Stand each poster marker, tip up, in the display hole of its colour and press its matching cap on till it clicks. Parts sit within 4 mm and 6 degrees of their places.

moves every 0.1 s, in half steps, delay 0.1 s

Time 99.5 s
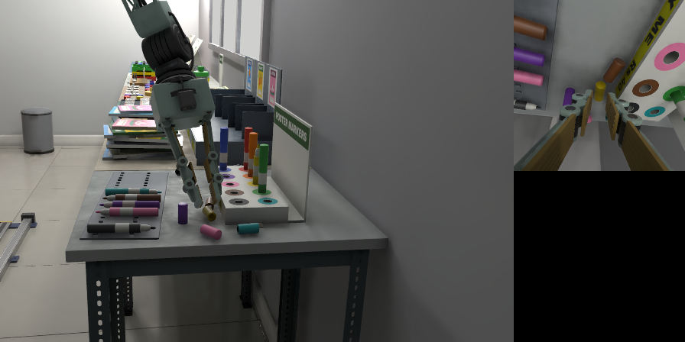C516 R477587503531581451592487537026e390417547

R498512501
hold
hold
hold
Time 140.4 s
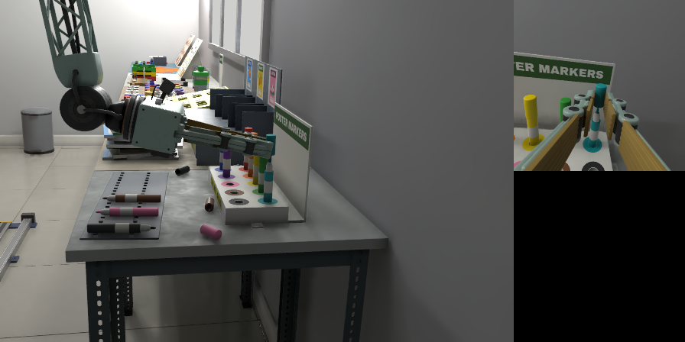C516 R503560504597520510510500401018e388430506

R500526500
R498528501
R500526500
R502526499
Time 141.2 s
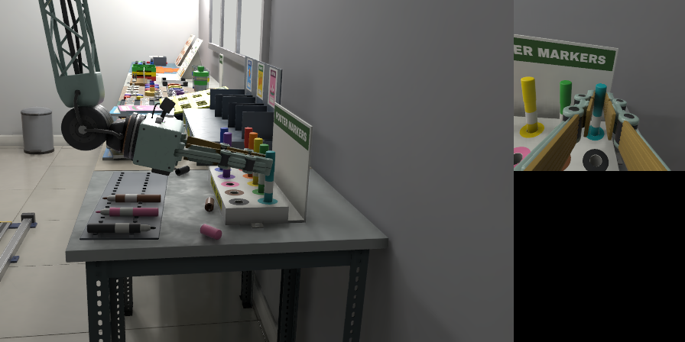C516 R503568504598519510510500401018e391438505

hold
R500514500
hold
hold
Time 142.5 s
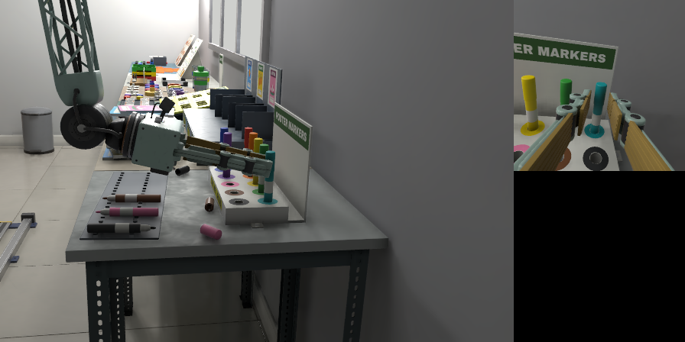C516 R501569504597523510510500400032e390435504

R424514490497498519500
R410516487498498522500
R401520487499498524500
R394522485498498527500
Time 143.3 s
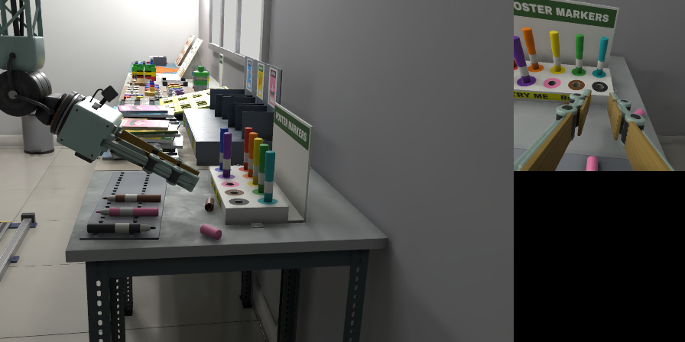C516 R461576498585551509511499401032e377414495

R401520485498498527500
R414516486497498525500
R427516491498498522500
R447512492499498520500
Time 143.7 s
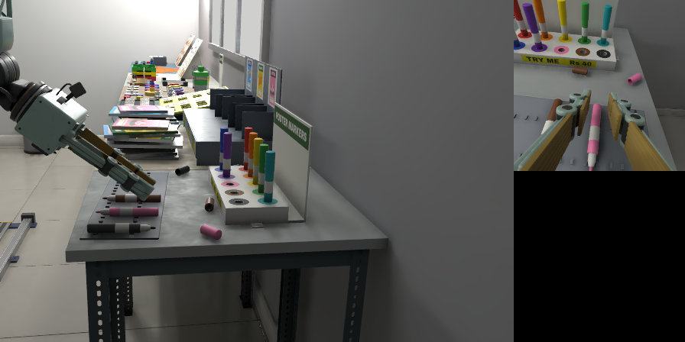C516 R442580495576564509512499401032e371407491

R465508495500498515500
R482504499
R494500500498500505500
R500500500
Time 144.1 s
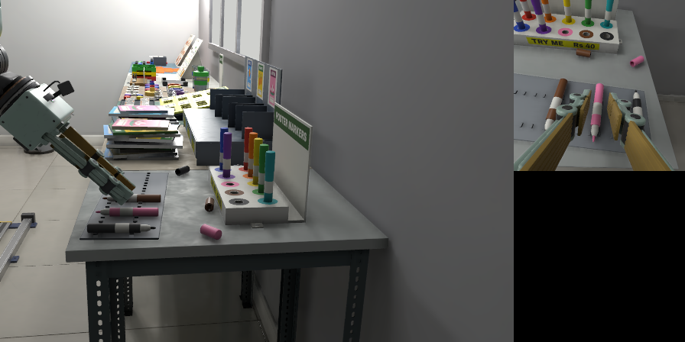C516 R435581494571570509513500401032e369404490

hold
R500504500
R501516502
R501528502
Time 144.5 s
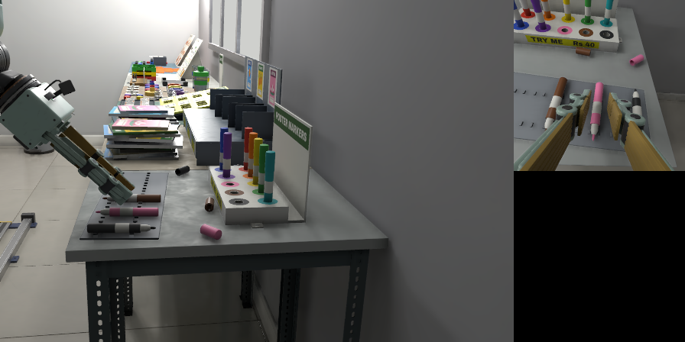C516 R435582495570571509513500401032e369405491

R503534501
R500530500
R500520500
R500510500
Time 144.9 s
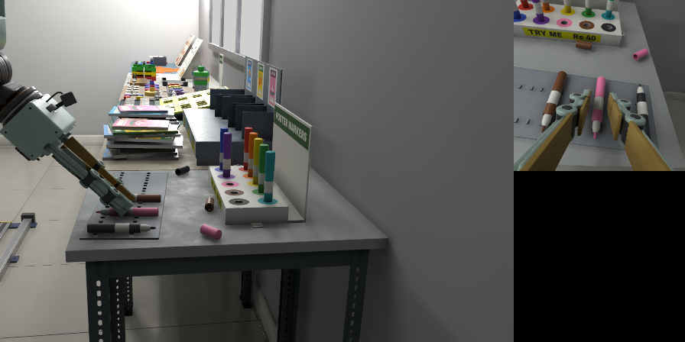C516 R435588495570571509513500401032e372411489

hold
hold
hold
R500500500500500500468
hold
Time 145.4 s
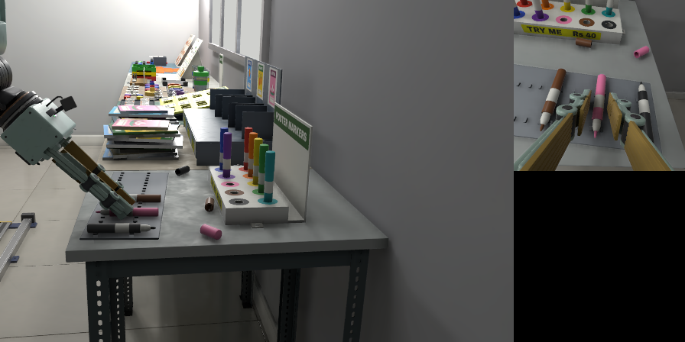C516 R435589495570571509513500401032e373411489

hold
hold
hold
hold
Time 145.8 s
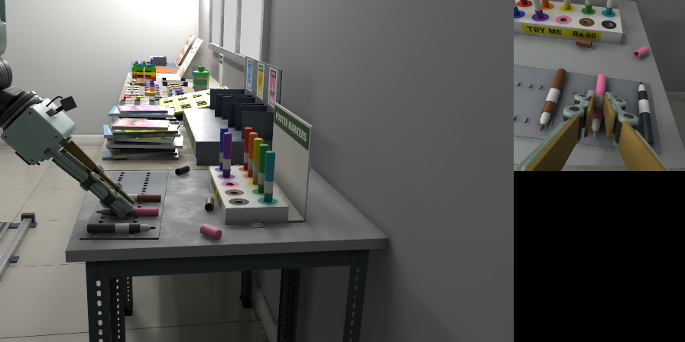C516 R435589495570571509513500401017e373411489

hold
hold
R501490502503504501500
R503474503503510503500
R507458506506518508500
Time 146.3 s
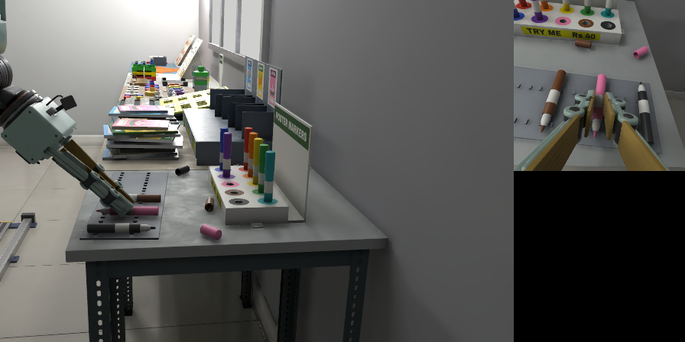C516 R436587495570571508509501400016e372409491

R513448510507524512500
R516448513509530516500
R521448515508532518500
R527452517507534521500
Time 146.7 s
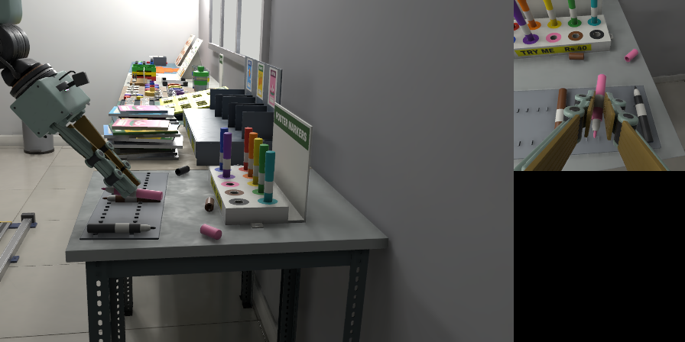C516 R439576497564577500490508401016e368394504

R530456520507534523500
R533460523508534525500
R536464524510534524500
R536470524512532523500
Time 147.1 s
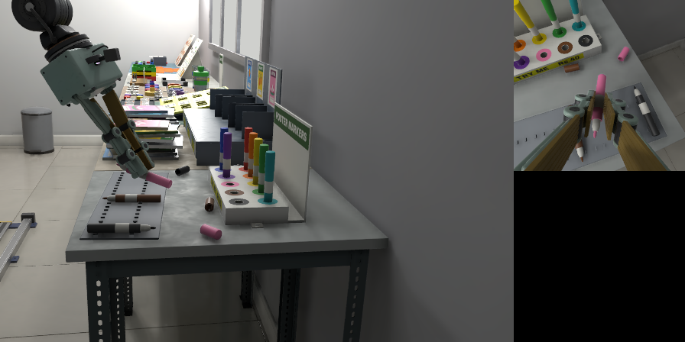C516 R445568502549587492465511407016e365384519

R538474523513530521500
R540480524517528519500
R539484527521528519500
R540488529523528519500
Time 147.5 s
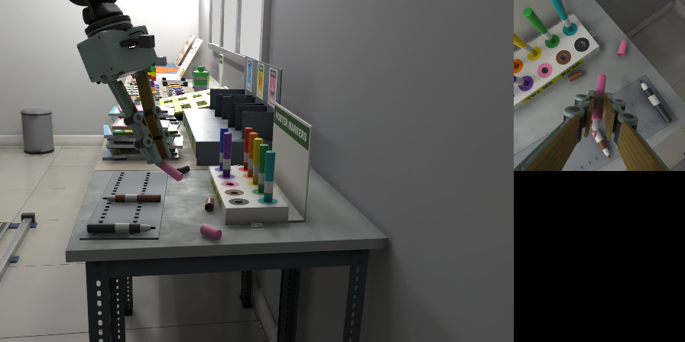C516 R453564506533594493443514419016e365383525

R541490531524526516500
R541492526526524515500
R540498524528522516500
R541500522530522516500
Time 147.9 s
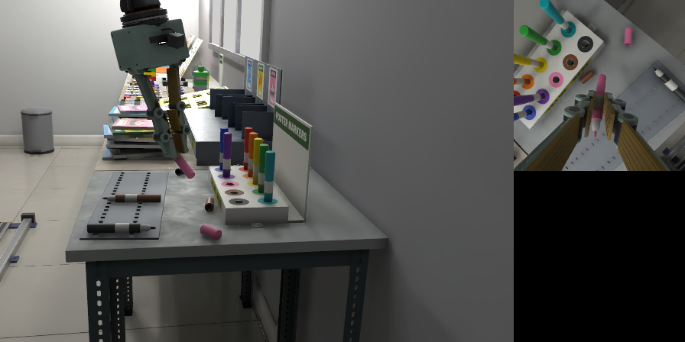C516 R462562512519598505427518434016e370389524

R541502522530522514500
R539504521531522513500
R539506521531522513500
R540506518531524513500
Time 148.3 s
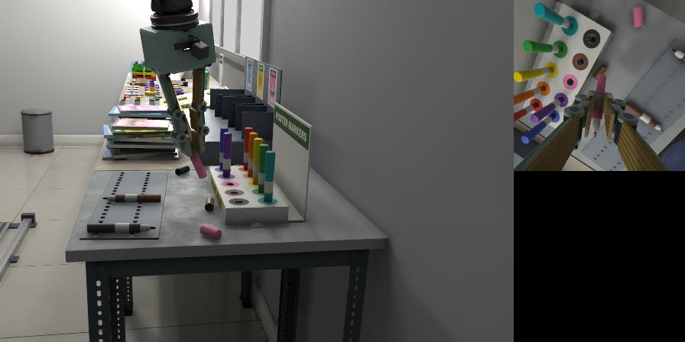C516 R470562517509597522415520451016e377400519

R537510517532522515500
R534512514532522515500
R534512514532522515500
R533512512532524515500
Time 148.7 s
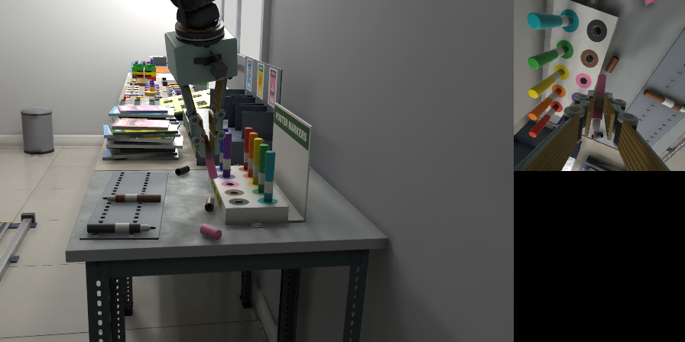C516 R477563521502591541406516469016e384416512

R532514510530524516500
R530516509530524516500
R526514511530522514500
R524516510530520514500
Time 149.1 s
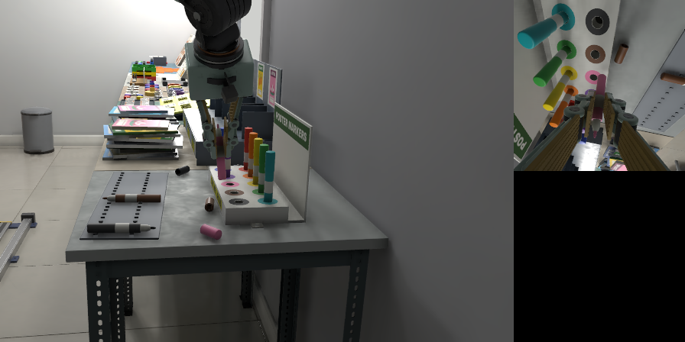C516 R484565524499582557401508487016e389433506

R519516505527520513500
R517516504524516510500
R514512503518512506500
R509510501510508504500
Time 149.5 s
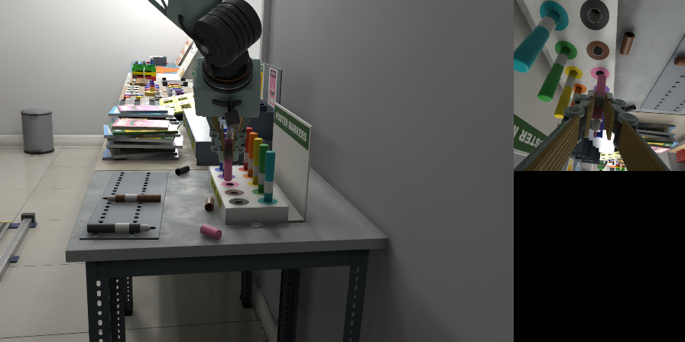C516 R488567526499572569400501498016e392446500

hold
hold
R500500500
hold
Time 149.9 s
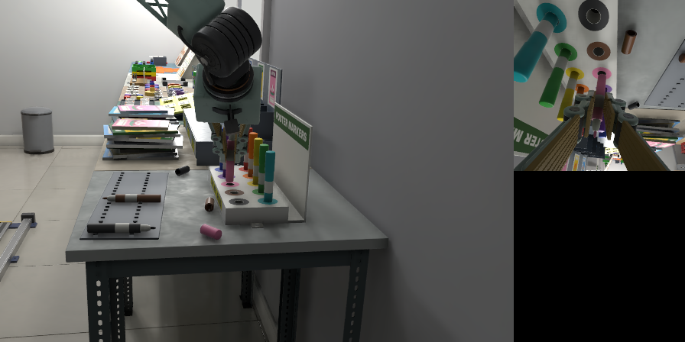C516 R488568525500571571400500500016e392448499

hold
hold
R502502499
R503504501
R503508501
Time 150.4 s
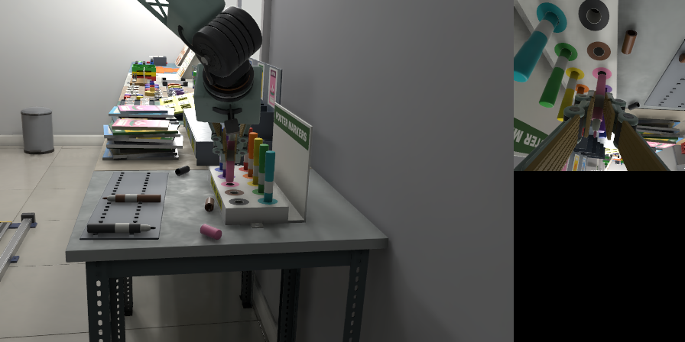C516 R488568525500571571400500500016e392449499

R500510500
R500512500
R500512500
R500514500
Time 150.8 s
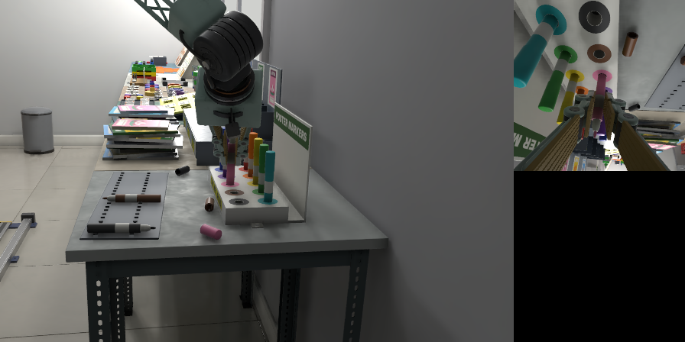C516 R488570526500571571400500500016e393450499

R500512500
R500512500
R500512500
R500512500
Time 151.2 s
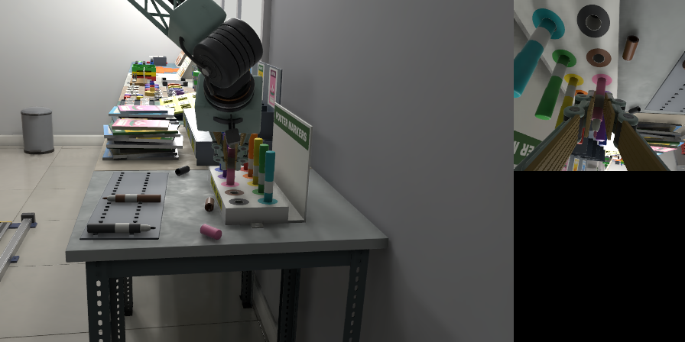C516 R488573526500571571400500500016e393452499

R500512500
R500510500
R500512500
R500512500
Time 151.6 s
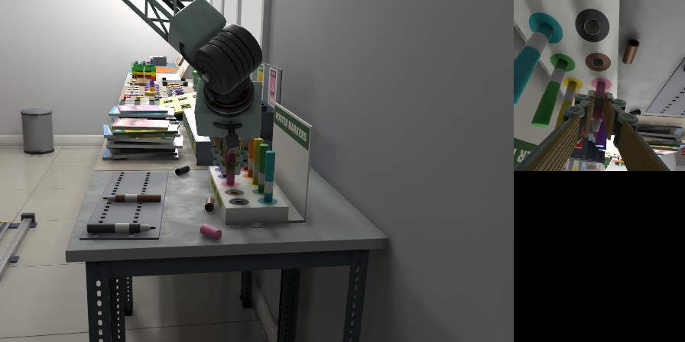C516 R488575526500571571400500500016e393454499

R500512500
hold
hold
hold
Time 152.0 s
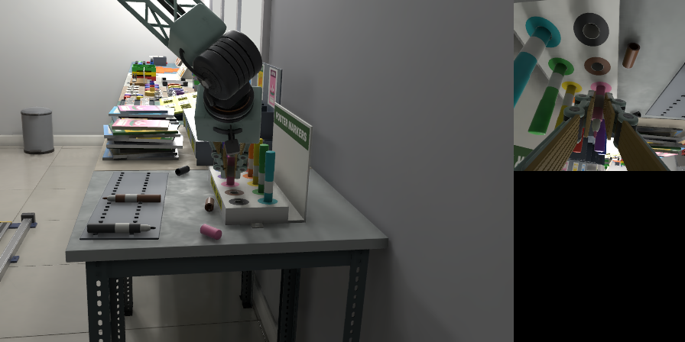C516 R488577526500571571400500500016e394455499

R500500500500500500515
hold
hold
hold
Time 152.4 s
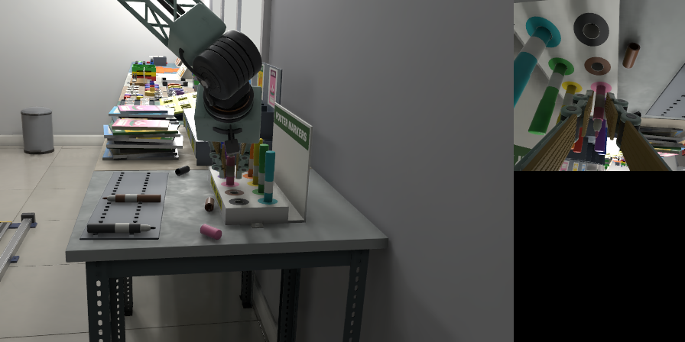C516 R488577526500571571400500500032e393455499

R500500494497498499500
R502500478494490496500
R502500462489482494500
R498502449482474492500
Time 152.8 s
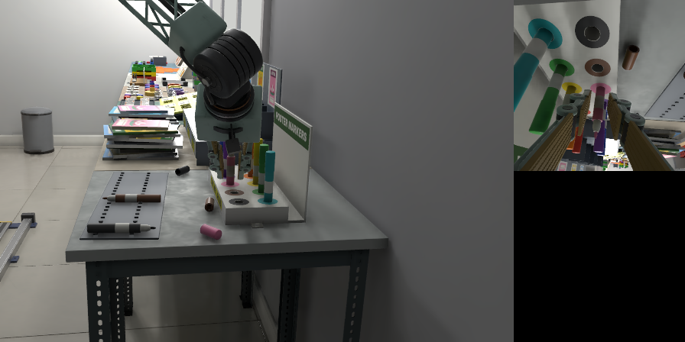C516 R488577524499572569400501497032e394456499

R493498440479470491500
R491496432476466490500
R490500424476466490500
R488502423476466490500
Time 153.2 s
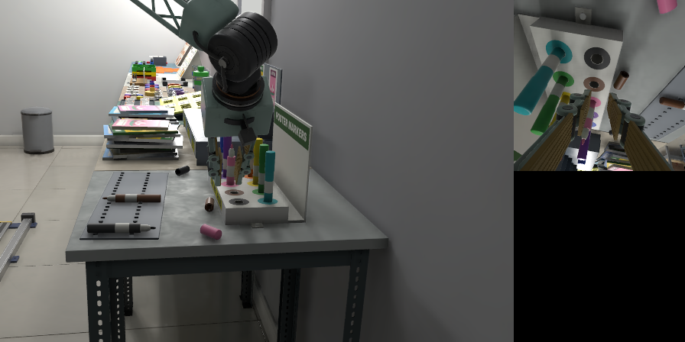C516 R487577510490582556404506473032e394460498

R487504421476466490500
R489504420476466490500
R491506421475466491500
R493510425475466491500
